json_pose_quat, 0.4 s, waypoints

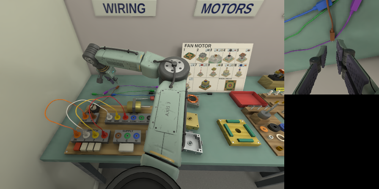R 821 189 71, 41 -17 -89, 39 92 0, 19. Base. Camera 239 2 504, 73 2 -69, 2 -100 0
{"arm": {"position": [0.821, 0.189, 0.071], "rotation": [0.225, 0.192, 0.954, -0.044], "gripper": 0.019}, "base": [0.000, 0.000, 0.000]}

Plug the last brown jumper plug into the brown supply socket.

{"arm": {"position": [0.823, 0.190, 0.025], "rotation": [0.231, 0.182, 0.955, -0.041]}}
